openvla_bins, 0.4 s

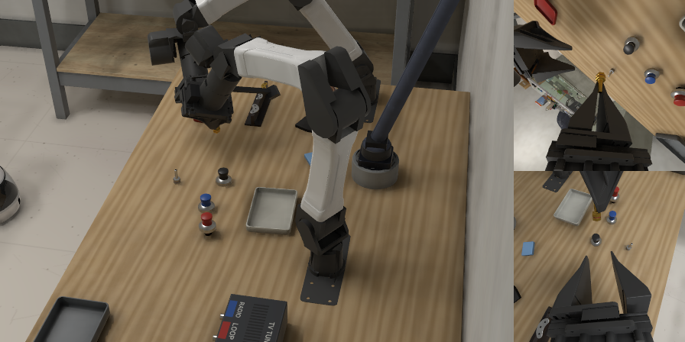R -104 -126 1830, 18 96 -20, -93 11 -34, 38. L -88 -96 1749, -40 47 79, 13 88 -46, 5. Camera 1132, -3 -79 -61

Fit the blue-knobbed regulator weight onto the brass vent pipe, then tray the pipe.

133 145 106 109 164 105 129 128 128 128 128 128 128 0
